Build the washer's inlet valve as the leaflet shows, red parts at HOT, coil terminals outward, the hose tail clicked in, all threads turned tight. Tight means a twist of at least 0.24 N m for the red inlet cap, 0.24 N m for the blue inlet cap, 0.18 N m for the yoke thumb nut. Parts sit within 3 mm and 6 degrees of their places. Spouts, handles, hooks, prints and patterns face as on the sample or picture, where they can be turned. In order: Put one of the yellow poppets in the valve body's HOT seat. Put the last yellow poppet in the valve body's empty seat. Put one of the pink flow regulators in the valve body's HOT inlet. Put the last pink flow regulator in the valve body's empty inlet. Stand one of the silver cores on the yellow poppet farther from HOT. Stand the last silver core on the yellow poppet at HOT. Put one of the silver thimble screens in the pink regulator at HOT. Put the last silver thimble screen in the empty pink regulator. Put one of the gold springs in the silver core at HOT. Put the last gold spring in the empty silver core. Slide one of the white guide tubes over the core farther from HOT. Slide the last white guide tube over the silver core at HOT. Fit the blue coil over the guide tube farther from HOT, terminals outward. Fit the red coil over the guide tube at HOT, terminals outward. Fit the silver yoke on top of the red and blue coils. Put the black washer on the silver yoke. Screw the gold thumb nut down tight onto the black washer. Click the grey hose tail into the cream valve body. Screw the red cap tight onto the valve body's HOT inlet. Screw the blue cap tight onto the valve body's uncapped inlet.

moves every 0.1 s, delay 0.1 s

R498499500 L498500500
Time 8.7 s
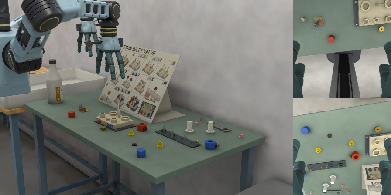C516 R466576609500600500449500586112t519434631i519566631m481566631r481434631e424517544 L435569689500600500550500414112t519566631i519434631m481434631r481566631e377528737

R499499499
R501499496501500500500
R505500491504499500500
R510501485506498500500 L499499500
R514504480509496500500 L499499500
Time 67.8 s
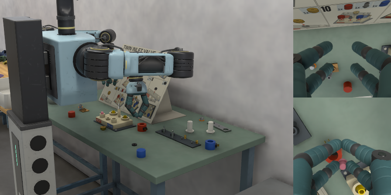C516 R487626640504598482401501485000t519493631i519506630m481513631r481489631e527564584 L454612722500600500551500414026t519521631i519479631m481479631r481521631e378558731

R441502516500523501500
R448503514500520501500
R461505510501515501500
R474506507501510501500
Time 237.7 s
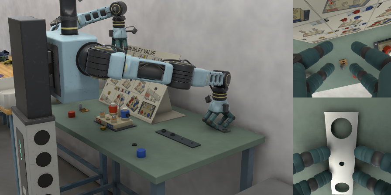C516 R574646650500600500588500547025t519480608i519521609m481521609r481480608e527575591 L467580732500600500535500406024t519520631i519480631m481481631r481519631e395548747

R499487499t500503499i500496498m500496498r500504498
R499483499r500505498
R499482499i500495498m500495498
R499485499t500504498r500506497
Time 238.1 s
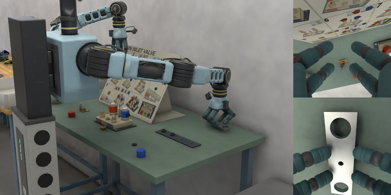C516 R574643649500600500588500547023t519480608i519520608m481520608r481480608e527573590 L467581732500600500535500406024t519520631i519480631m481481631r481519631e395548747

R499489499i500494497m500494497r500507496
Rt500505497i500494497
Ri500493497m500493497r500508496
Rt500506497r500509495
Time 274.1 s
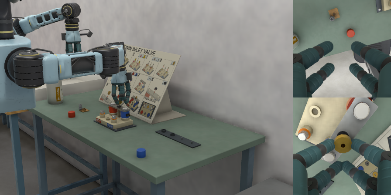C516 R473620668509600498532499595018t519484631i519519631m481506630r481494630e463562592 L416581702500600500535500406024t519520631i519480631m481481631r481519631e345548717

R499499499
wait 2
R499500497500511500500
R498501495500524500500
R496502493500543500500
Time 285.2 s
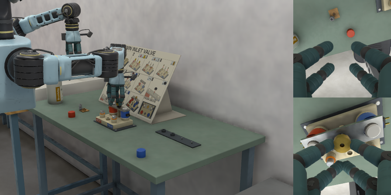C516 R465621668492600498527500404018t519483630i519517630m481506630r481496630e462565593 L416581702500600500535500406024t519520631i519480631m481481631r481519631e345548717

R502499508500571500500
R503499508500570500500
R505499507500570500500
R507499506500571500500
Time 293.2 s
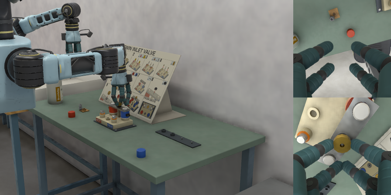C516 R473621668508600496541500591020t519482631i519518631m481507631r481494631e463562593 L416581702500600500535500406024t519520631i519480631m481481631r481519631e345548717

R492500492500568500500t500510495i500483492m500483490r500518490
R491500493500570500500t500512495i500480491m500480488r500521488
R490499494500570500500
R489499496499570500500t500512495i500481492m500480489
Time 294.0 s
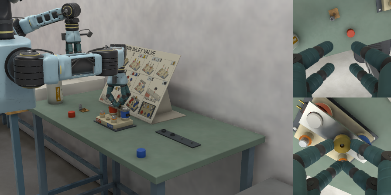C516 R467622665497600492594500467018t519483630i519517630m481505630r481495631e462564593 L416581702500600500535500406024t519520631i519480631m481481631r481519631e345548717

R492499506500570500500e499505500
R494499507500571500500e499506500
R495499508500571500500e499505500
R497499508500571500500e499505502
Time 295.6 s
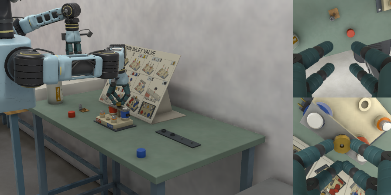C516 R470622674502600508404500529018t519483630i519517630m481505630r481495631e463565593 L416581702500600500535500406024t519520631i519480631m481481631r481519631e345548717

R507499492500569500500
R505499492500560500500
R503499493500548499500
R502499494500531499500
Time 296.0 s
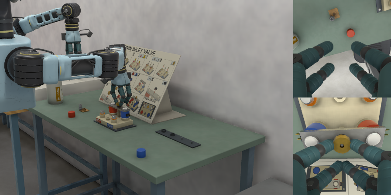C516 R473622672507600504449500586018t519483630i519517630m481505630r481495631e463565593 L416581702500600500535500406024t519520631i519480631m481481631r481519631e345548717

hold
hold
hold
hold
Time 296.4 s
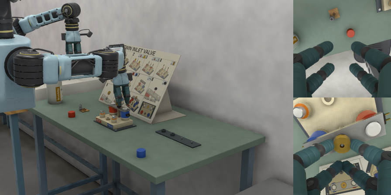C516 R473622671509600502473500596018t519483630i519517630m481505630r481495631e463565593 L416581702500600500535500406024t519520631i519480631m481481631r481519631e345548717

hold
R500498499t500509497i500485494m500485492r500516491
Rt500503500i500495499m500495498r500505498
Rt500499500i500501500m500501500r500499500
R500498499500499500500t500497500i500503500m500503500r500497500
R499497500500490500500t500495500i500505500m500505500r500495500
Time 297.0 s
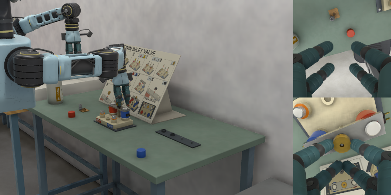C516 R473621671509600502473500596021t519481630i519519631m481507631r481494631e463565593 L416581702500600500535500406024t519520631i519480631m481481631r481519631e345548717

R498497501500477501500t500492500i500508500m500514500r500484500
R496498503500460501500t500494500i500506500m500514500
R495499505500446500500t500500501i500501500
R493499505501436500500m500506500
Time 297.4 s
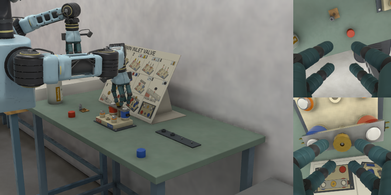C516 R473621671508600504455500589034t519475630i519525631m481517631r481483631e463564593 L416581702500600500535500406024t519520631i519480631m481481631r481519631e345548717

R491499505501432500500
R490499503500430500500
R489499502500430500500
R489499500500429500500
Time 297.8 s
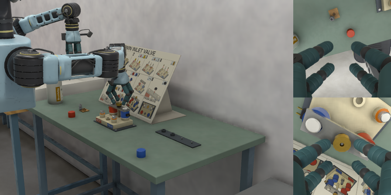C516 R470621674503600508404500529030t519477631i519523631m481523631r481477631e463564593 L416581702500600500535500406024t519520631i519480631m481481631r481519631e345548717

R489500498501429500500
R490500495501429500500
R491499493500430501500
R492499492500430500500
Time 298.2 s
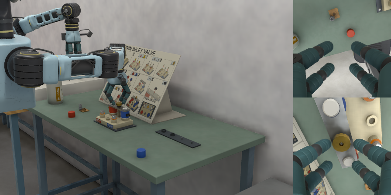C516 R467621673496600508412500453030t519477631i519523631m481523631r481477631e463565593 L416581702500600500535500406024t519520631i519480631m481481631r481519631e345548717

R493499491500430500500
R494499489500429500500
R496499488500429501500
R499499488500429501500
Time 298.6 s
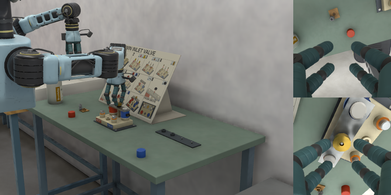C516 R465621671492600502469500405030t519477631i519523631m481523631r481477631e463565593 L416581702500600500535500406024t519520631i519480631m481481631r481519631e345548717

R501499488500429501500
R503499489501430500500
R504499489501430500500
R506500490500430500500
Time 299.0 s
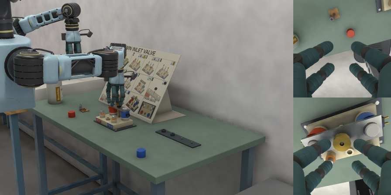C516 R465621668492600496544500410030t519477631i519523631m481523631r481477631e462564593 L416581702500600500535500406024t519520631i519480631m481481631r481519631e345548717

R507500492500429500500
R508500494500429500500
R509499495500429501500
R510499497500430500500
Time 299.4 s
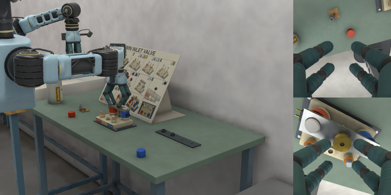C516 R467621665497600492594500467030t519477631i519523631m481523631r481477631e462564593 L416581702500600500535500406024t519520631i519480631m481481631r481519631e345548717

R510499499500430500500
R510499501500430500500
R509499503500429500500
R508499505500429500500
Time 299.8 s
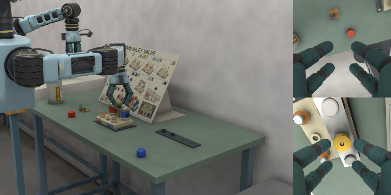C516 R470621665503600492594500533030t519477631i519523631m481523631r481477631e462563593 L416581702500600500535500406024t519520631i519480631m481481631r481519631e345548717

R506500506500431500500
R505500505500440500500
R503501505500452500500
R501500502500469500500
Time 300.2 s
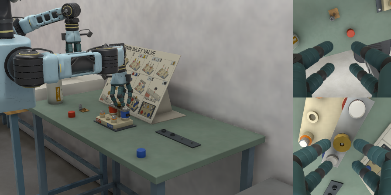C516 R473621667508600496547500588030t519477631i519523631m481523631r481477631e462562593 L416581702500600500535500406024t519520631i519480631m481481631r481519631e345548717

R500500501
hold
hold
hold
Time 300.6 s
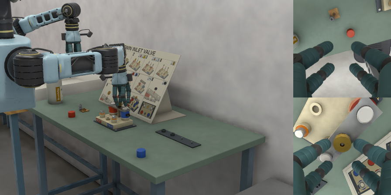C516 R473621669509600498521500598030t519477631i519523631m481523631r481477631e463562593 L416581702500600500535500406024t519520631i519480631m481481631r481519631e345548717

hold
Rt500505500i500496500m500495500r500506500
R500501498
Rt500505500
Rt500501500i500496501m500495500r500506500
Ri500501501r500506500
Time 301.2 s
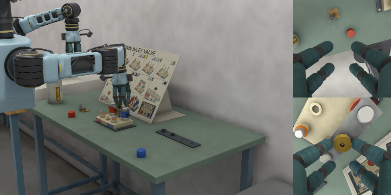C516 R473621668509600498521500598023t519481631i519520631m481518631r481482631e463562593 L416581702500600500535500406024t519520631i519480631m481481631r481519631e345548717

Ri500501500m500495500
Rm500495500r500506500
Rm500495500r500506500
Rm500495500r500506500
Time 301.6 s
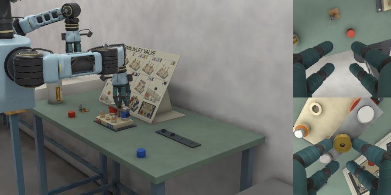C516 R473622668509600498521500598024t519481631i519521631m481513631r481489631e463562593 L416581702500600500535500406024t519520631i519480631m481481631r481519631e345548717

R499499499m500495500r500506500
Rm500495500
R499499499500502500500m500495500
R499499497500511500500t500503499i500497499m500497499r500504498
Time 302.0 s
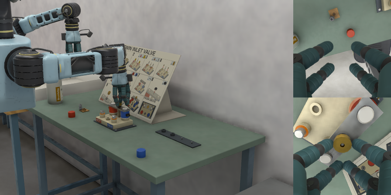C516 R473622668509600498522500598024t519481631i519521631m481508631r481494632e462562593 L416581702500600500535500406024t519520631i519480631m481481631r481519631e345548717

R498500495500523500500t500508497i500490497m500491495r500511494
R497500493500540500500t500513495i500482494m500484491r500518490
R495499492500554500500i500483494m500483491r500518490
R493499492500564500500
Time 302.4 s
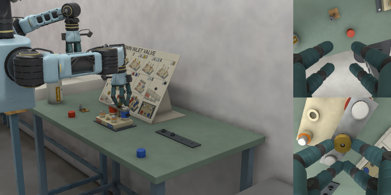C516 R473622667508600495548500588019t519483630i519518630m481507630r481496631e462562593 L416581702500600500535500406024t519520631i519480631m481481631r481519631e345548717

R492499492500568499500t500513495i500482493m500482490r500519489
R491499494500570499500m500481490r500520489
R490499495500570499500
R489499497500570500500
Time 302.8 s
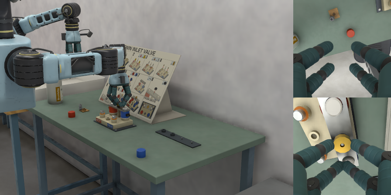C516 R470622665503600491594500533018t518483630i519518630m481507630r481496631e462563593 L416581702500600500535500406024t519520631i519480631m481481631r481519631e345548717

R489499499500571500500
R490499501500571500500e499507500
R490499503500571500500
R491499504500571500500
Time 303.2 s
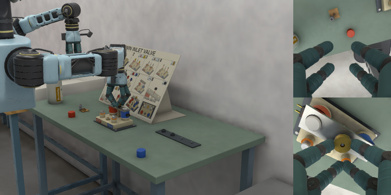C516 R467622666496600492591500458018t518484630i519518630m481507630r481496631e462564593 L416581702500600500535500406024t519520631i519480631m481481631r481519631e345548717

R493499506500571500500
R494499507500570500500
R496499508500570499500
R498499508500570499500
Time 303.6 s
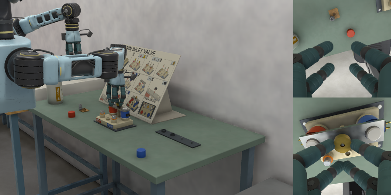C516 R465622668492600497536500407018t518484630i519518630m481507630r481496631e462565593 L416581702500600500535500406024t519520631i519480631m481481631r481519631e345548717

R500499508500571500500
R502499508500571500500
R503499507500571500500
R505499506500571500500
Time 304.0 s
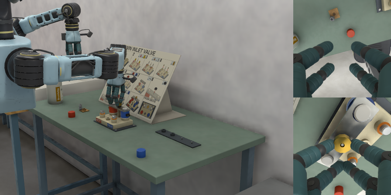C516 R465622671492600503460500408018t518484630i519518630m481507630r481496631e463566593 L416581702500600500535500406024t519520631i519480631m481481631r481519631e345548717

R507499505500571500500
R508499504500571500500
R509499502500571500500
R509499500500571499500
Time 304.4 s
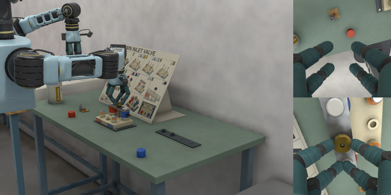C516 R467622674496600508407500462018t518483630i519518630m481507630r481496631e463565593 L416581702500600500535500406024t519520631i519480631m481481631r481519631e345548717

R509499498500571499500
R509499496500571499500i499481492
R509499494500570500500
R508499493500570500500
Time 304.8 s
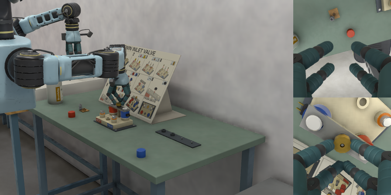C516 R471622674504600508407500538018t518483630i519518630m481507630r481496631e463565593 L416581702500600500535500406024t519520631i519480631m481481631r481519631e345548717

R506499491500569500500
R504499492500560500500
R503499492500548500500
R501499494500531500500
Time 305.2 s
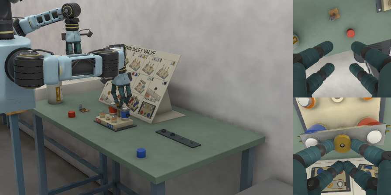C516 R473622671508600504455500589018t518483630i519518630m481507630r481496631e463564593 L417581702500600500535500406024t519520631i519480631m481481631r481519631e345548717

hold
hold
hold
hold
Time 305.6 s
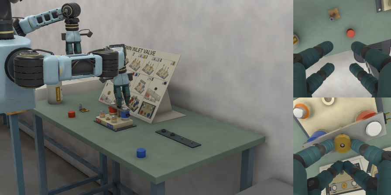C516 R473622671508600502473500596018t518483630i519518630m481507630r481496631e463564593 L416581702500600500535500406024t519520631i519480631m481481631r481519631e345548717

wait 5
R499498498
hold
hold
Rt500510497i499486495m500486493r500515492
R499497498t500503499i500495499m500495498r500505498
Rt500499500i500501500m500501500r500499500
R499498499500499500500t500497500i500503500m500503500r500497500
R499497500500490500500t500495500i500505500m500505500r500495500
